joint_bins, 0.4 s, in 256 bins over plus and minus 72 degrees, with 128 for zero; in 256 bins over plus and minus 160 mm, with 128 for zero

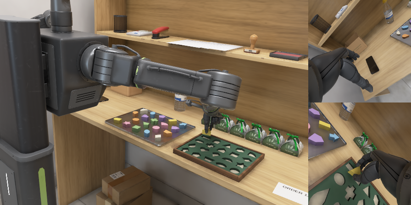R joints 78 67 -101 106 55 -39 40, 528 -287 65, 0 1 -100, 97 26 0, 20, tips 13 23 104, 20 56 105, 5 56 105, -9 36 47, -18 35 43. L joints -57 71 82 131 84 -81 23, 361 413 282, 0 0 -100, -100 0 0, 81, tips 13 10 103, 18 -89 104, 3 -90 105, -11 -90 102, -24 -88 86. Torso joints 666. Base. Camera -454 -818 552, 72 61 -33, 66 -75 5

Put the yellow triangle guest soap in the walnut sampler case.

128 131 126 115 129 131 133 18 128 128 128 128 128 128 128 128 128 128 128 128 128 128 128 128 128 128 128 128 128 128 255 128 128 128 128 128 128 128 128 128 128 128 128 128 128 128 128 128 128 128
